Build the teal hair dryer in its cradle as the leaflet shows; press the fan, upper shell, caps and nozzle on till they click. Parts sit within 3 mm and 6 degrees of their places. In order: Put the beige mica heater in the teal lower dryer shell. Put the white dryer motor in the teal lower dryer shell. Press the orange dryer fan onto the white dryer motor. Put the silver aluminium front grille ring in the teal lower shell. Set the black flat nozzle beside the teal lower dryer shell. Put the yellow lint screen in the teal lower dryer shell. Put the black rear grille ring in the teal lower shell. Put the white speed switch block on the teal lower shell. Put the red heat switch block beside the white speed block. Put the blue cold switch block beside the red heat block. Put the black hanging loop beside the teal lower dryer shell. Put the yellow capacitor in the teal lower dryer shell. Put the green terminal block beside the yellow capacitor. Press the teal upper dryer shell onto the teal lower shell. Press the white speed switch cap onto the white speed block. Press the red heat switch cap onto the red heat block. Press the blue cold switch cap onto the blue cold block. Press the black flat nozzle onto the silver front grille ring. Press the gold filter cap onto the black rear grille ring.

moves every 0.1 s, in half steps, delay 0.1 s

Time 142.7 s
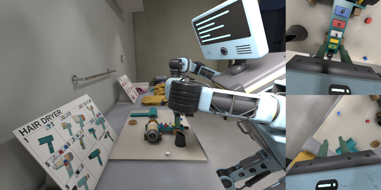C514 R556563497500600500438500422035e610521550 L544593437499600501508499600041e532529361

R462512506500488500500 L499476492500498500500
R435522509502480499500 L494456479500494500500
R413532513500472500500e449504476 L491442459500488500500
R395544515501466502500e437506468 L484438429500480500500
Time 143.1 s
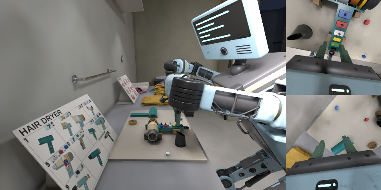C514 R545566499500600500447500415058e605522548 L543586433499600501505499600041e532526358

R385552517501462502500 L478440406500474500500
R384560515501462502500 L477446391499472498500
R387564516501464502500 L475450386499470498500
R397564517501466502500 L475456381499466498500e537486388
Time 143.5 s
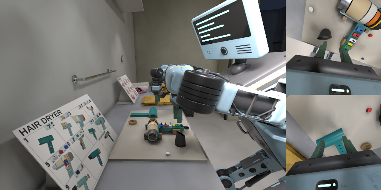C514 R521578502500600499472499404058e591526540 L538574413499600501485499599041e534520338

R411558514501470502500 L475462379497466499500e546490387
R435544509501478502500 L474468377497466499500e550504392
R459530505501486504500 L475472379499466498500e554512399
R480516503 L475480386499468498500e557512411
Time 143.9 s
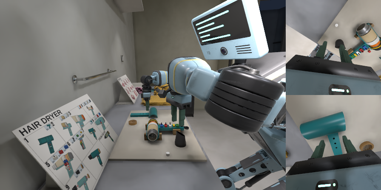C514 R504589505501600499491499400058e578532530 L532566386500600501460499592041e544519313

L480486399497472499500
L483490425498480501500
R500500500500500500500 L489496453498486501500
L494500477
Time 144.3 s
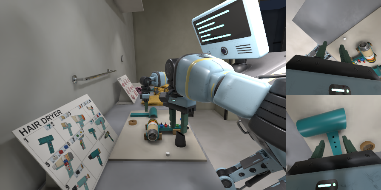C514 R503590505499600500493500400058e576533529 L528563367500600501444499583041e555522296

hold
L500500500
hold
R500502500
R501512502
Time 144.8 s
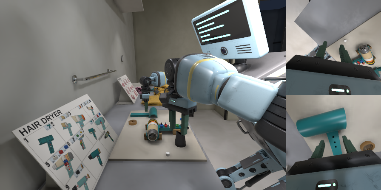C514 R503590505499600500493500400058e576533529 L528563365500600500442500582041e556523295

R501524502
R501538502
R500546500
R500540500
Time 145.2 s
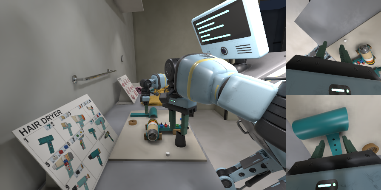C514 R503596505500600500493500400058e576536529 L528563365500600500442500582041e556523295

R502526499
R500512500
hold
hold
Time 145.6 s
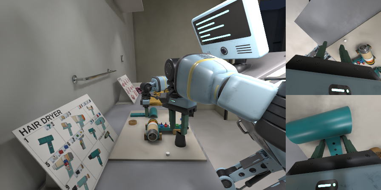C514 R503601505499600500493500400058e576539529 L528563365500600500442500582041e556523295

R500500500500500500472
hold
hold
hold
hold
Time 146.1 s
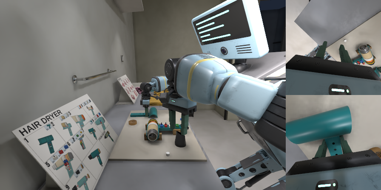C514 R503601505499600500493500400041e576539529 L528563365500600500442500582041e556523295

hold
R501490497500498500500
R502480495500492500500
R505470485500480500500
R507464474500468500500
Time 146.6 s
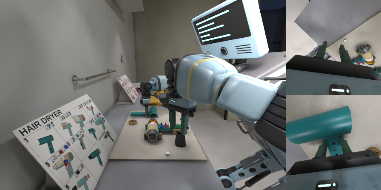C514 R503599504499600500497500400041e576538529 L528563365500600500442500582041e556523295

R510464462500452500500
R511468455499440498500
R514472450501434497500e493480488
R514474450500434500500
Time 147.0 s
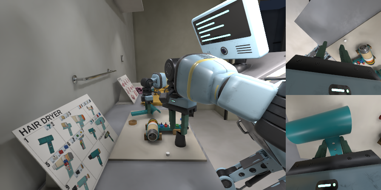C514 R506591496500600499535499406041e576535529 L528563365500600500442500582041e556523295

R514472450500434500500
R515474450500434500500
R515474450500432500500
R514474450499432498500
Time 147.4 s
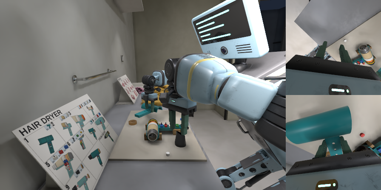C514 R509586485500600500576500435041e575532526 L528563365500600500442500582041e556523295

R514478450499434498500
R515484450500434500500
R515490450500434500500
R515492450500432500500e489494481
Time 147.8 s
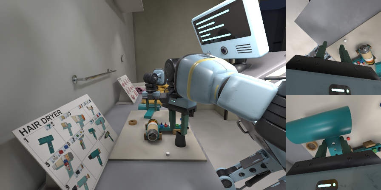C514 R512581474500600500598500481041e572530523 L528563365500600500442500582041e556523295

R514496450500432500500e489496481
R514496450500434500500e488496479
R514498452499434498500
R514496450500434500500
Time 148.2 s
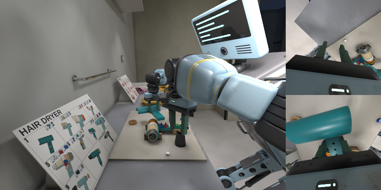C514 R515580463501600500595500531041e570529518 L528563365500600500442500582041e556523295

R515498450500434500500
R515496450500432500500
R514498450498432501500
R514498450498434501500
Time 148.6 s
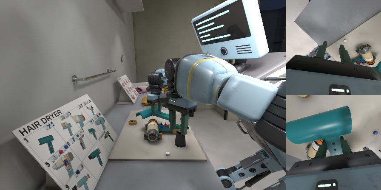C514 R518580452501600500568499574041e566530513 L528563365500600500442500582041e556523295

R515498450500434500500
R514500452500436500500
R513508459499444498500e488504473
R510516469499456498500e490506478
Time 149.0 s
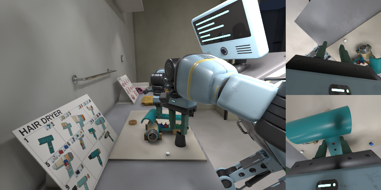C514 R521580442501600500525500597041e563531507 L528563365500600500442500582041e556523295

R506520481500474500500e497506491
R503516490500488500500
R500508496498496501500
R500508500500498500500
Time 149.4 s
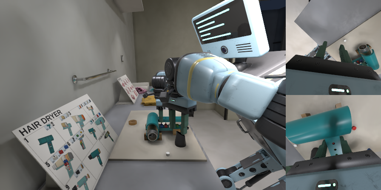C514 R522583438501600500508500600041e562532504 L528562365500600500443500582041e556522295

hold
hold
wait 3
R500506500
R500512500
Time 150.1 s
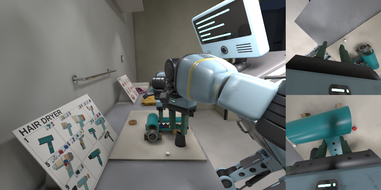C514 R522584438501600500507500600041e562533504 L528563365500600500442500582041e556523295

R500516500
R500516500
R500512500
hold
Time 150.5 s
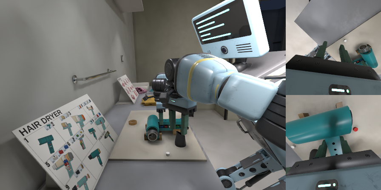C514 R522587438501600500507500600041e562534504 L528563365500600500442500582041e556523295

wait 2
R500500500
R500504500
R500506500
R500506500
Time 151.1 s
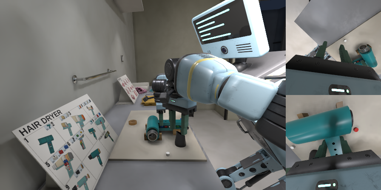C514 R522588438501600500507500600041e562535504 L528563365500600500442500582041e556523295

R500508500
R500508500
hold
hold
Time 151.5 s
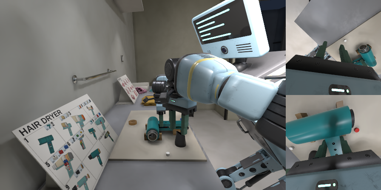C514 R522589438501600500508500600041e562536504 L528563365500600500442500582041e556523295

hold
R498506501
R498510501
R498512501
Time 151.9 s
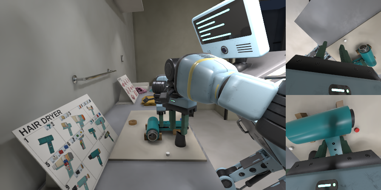C514 R522590438501600500508500600041e562536504 L528563365500600500442500582041e556523295

R498510501
R498510501
hold
hold
R496498501
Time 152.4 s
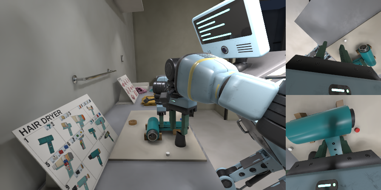C514 R522590438500600501508499600041e562536504 L528563365500600500442500582041e556523295

R498488501
R498482501
R498484501
R500490500
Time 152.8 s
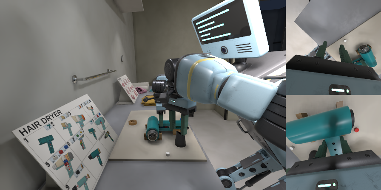C514 R522588438501600500507500600041e562535504 L528563365500600500442500582041e556523295

hold
hold
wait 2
R499502498
R499504498499500498500
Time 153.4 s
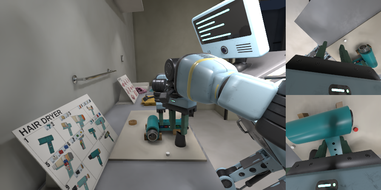C514 R522587438501600500507500600041e562535504 L528563365500600500442500582041e556523295

hold
hold
hold
R500502500
hold
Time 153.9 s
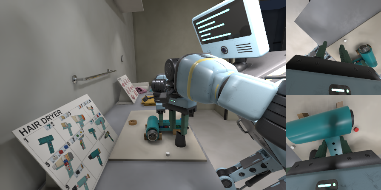C514 R522588438502600500507500600041e562535504 L528563365500600500442500582041e556523295

R501506502
R501508502
R500508500
R500506500
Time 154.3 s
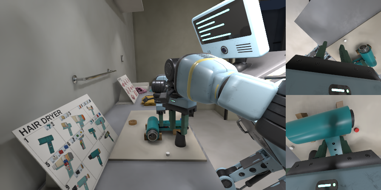C514 R522589438502600500507500600041e562536504 L528563365500600500442500582041e556523295

R500504500
hold
hold
R500502500
R500506500
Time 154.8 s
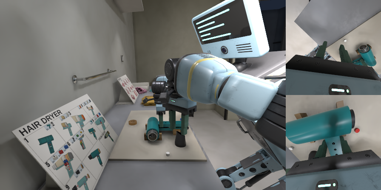C514 R522590438502600500507500600041e562536504 L528563365500600500442500582041e556523295

R500508500
R500506500
hold
hold
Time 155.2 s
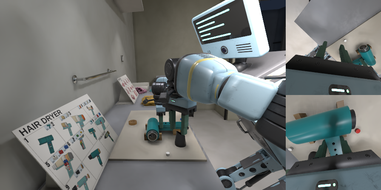C514 R522591438502600500507500600041e561537504 L528563365500600500442500582041e556523295

R500502500500500500512
hold
hold
hold
hold
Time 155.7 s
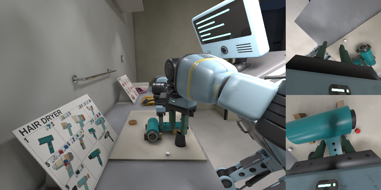C514 R522592438502600500507500600053e561537504 L528563365500600500442500582041e556523295

hold
R497486499
R490472497
R471462490
R453460481500500500460
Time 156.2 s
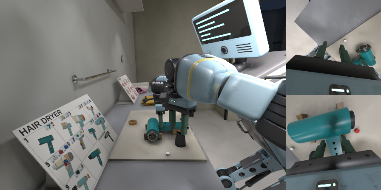C514 R520588438502600500507500600053e561535502 L528563365500600500442500582041e556523295

R448476481
R456494484
R473504491
R490508497
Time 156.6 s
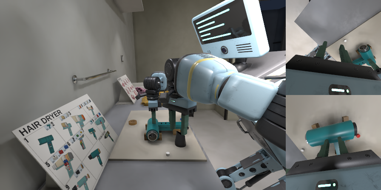C514 R511583434502600499507500600022e559533494 L528563365500600500442500582041e556523295

hold
hold
hold
R500514500
R500522500
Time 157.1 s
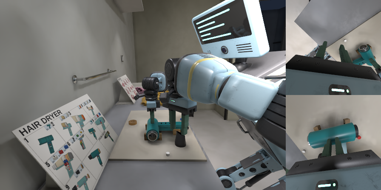C514 R510584434502600499507500600013e559534493 L528563365500600500443500582041e556523295

R500530500
R500536500
R498538501
hold
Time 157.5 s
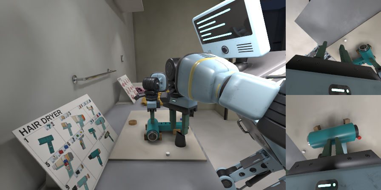C514 R510584434501600499507501600013e559534493 L528562365500600500443500582041e556523295

R498530501
R498522501
R498512501
R498506501
R498504501
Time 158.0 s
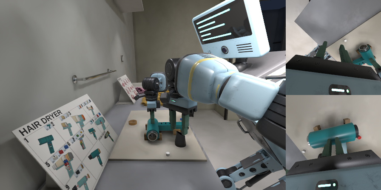C514 R510584434502600500507500600013e558534493 L528563365500600500442500582041e556523295

hold
hold
R501494504500502500500 L497512510500498500490
R506480511 L492526520
R519464529500506500500 L490546536500496500500
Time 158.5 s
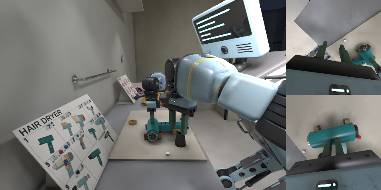C514 R510583434502600500508500600013e559534493 L528563366500600500442500581035e556523295

R535454549500512500500 L486562548500494500500
R552452572500518500500e533468584 L485578557500492500500
R562454588501522502500e545470599 L484586559501492502500
R568458598500524500500e555478603 L487584556499494503500
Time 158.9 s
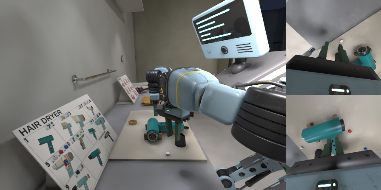C514 R517574444502600500516500599013e563528505 L525576375500600500439500579031e549526302

R571464600500524500500e566484604 L488574547499494503500
R574470603500524500500e573490599 L489556534
R574474603499526498500e582494595 L493536522
R575478604499526498500 L497518510
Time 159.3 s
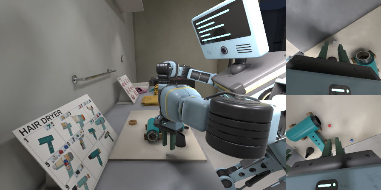C514 R533566466500600500533500594013e577525527 L522592386499600499436500577031e541531311

R575486604502526499500 L501506502500498500500
R570490596502524499500
R562496586500520500500
R545500564500516500500
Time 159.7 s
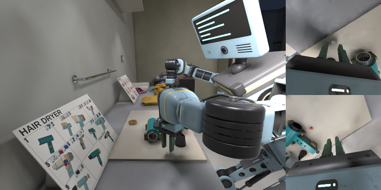C514 R549563487500600500551500586013e597526545 L522595387498600499435500576031e541532313

R530500540501510497500e544500522
R513500519501504497500e521498509
R504500505e508498504
hold
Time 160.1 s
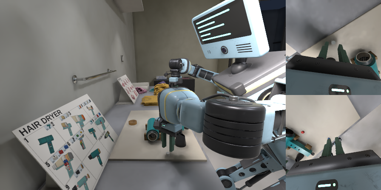C514 R556562497500600500558500582013e608527551 L522595387498600499435500576031e541532313

hold
L500508500
L500516500
L500526500
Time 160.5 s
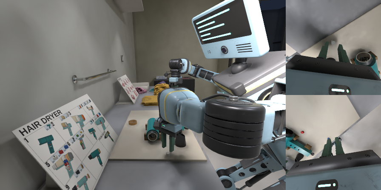C514 R556563497500600500558500582013e608527551 L522595387499600499435500576031e540532313

L498530501
L500526500502502499500
L499518498
L499508498500500500500
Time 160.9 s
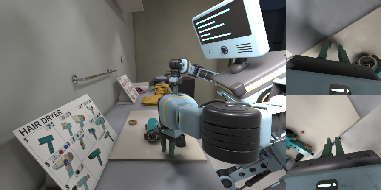C514 R556563497500600500558500582013e608527551 L522601387499600500436500576031e540535313

L500502500
hold
L500500500500500500476
hold
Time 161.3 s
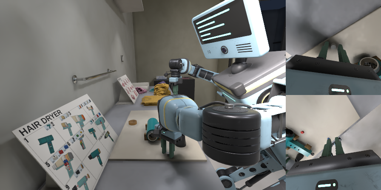C514 R556563497500600500558500582013e608527551 L522602387499600500435500576031e540536313

hold
hold
hold
hold
L501488504
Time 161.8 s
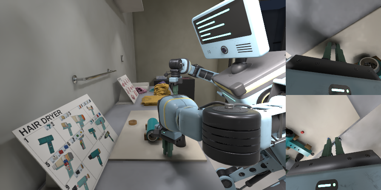C514 R556563497500600500558500582013e608527551 L522602387499600500436500576014e540536313

L502476510500504500500
L505460526500512500500e491472521
L510450545500520500500
L516446571500532500500
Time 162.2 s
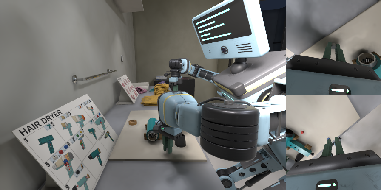C514 R556563497500600500558500582013e608527551 L522597389499600500439499579014e539533315

L521448590500540500500
L523454602500546500500
L522462607500548500500
L523470609500548500500e485480604
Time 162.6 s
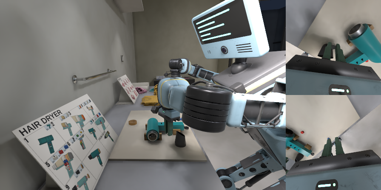C514 R556563497500600500558500582013e608527551 L526586408499600500463500593014e534527331

L525478608502548499500
L522492594503542501500
L517506575501532502500
R500500500 L509514548500522500500
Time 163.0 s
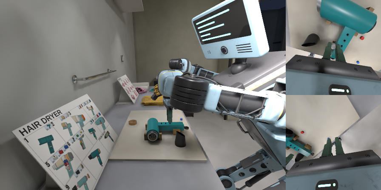C514 R556563497500600500558500582013e608527551 L532581430499600500497500600014e532525353

L505514524502512499500
L501510508
hold
hold
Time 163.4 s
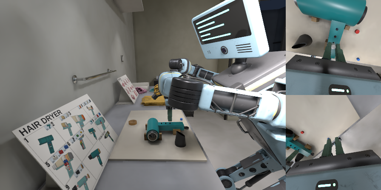C514 R556563497500600500558500582013e608527551 L533584437499600501508500600014e532527360

hold
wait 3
L500506500498500501500
L502512499
L502514499
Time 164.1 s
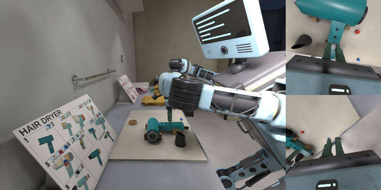C514 R556563497500600500558500582013e608527551 L533585437498600500508500600014e532527360

L500512500
L500510500
L500508500
L500508500
